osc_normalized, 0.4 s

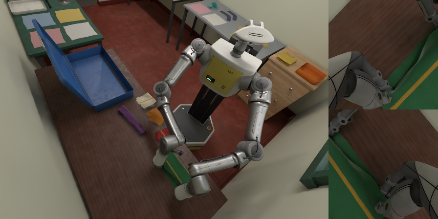R 723 45 805, -34 -4 -94, 94 10 -34, 1, tips 17 42 135, 25 60 135, 6 59 135, -11 43 72. L 771 237 806, -30 15 -94, -85 41 34, 0, tips 17 -42 135, 25 -56 136, 7 -57 135, -11 -44 71. Base. Camera 975 99 1776, -48 -25 -84, -64 76 14

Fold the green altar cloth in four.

[0.025, -0.003, -0.003, 0.012, -0.044, -0.018, 0.85, -0.003, -0.028, -0.001, -0.001, 0.011, 0.005, 0.000, 0.023, 0.000, 0.000, 0.000, 0.000, 0.020, -0.006, -0.003, -0.012, -0.038, -0.001, 0.91, -0.002, 0.029, -0.002, 0.000, -0.014, -0.003, 0.000, -0.020, 0.003, 0.000, 0.000, 0.000, 0.000, 0.000, 0.000]
